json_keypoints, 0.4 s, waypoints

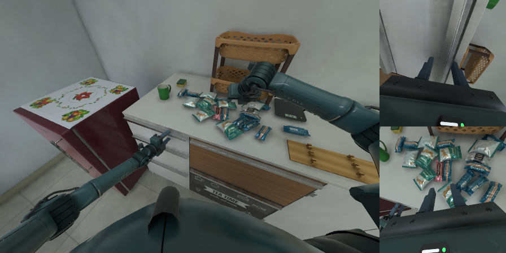R 570 -279 1125, 63 -8 -77, -14 -99 -1, 37. L 619 45 879, 78 -60 -18, 14 -11 98, 44. Base. Head -8 44. Camera 111 -11 1434, 71 -10 -69, -14 -99 0
{"right": {"points": [494.6, -268.9, 1217.2, 574.3, -250.2, 1124.9, 566.6, -306.8, 1124.5]}, "left": {"points": [525.7, 118.0, 900.2, 623.4, 42.0, 910.6, 614.4, 49.0, 847.3]}, "base": [0.0, 0.0, 0.000], "head": [-0.140, 0.767]}

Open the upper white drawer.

{"left": {"points": [535.8, 109.7, 899.2, 634.0, 34.4, 908.9, 624.7, 41.2, 846.2]}, "base": [-0.2, 0.1, 0.000]}
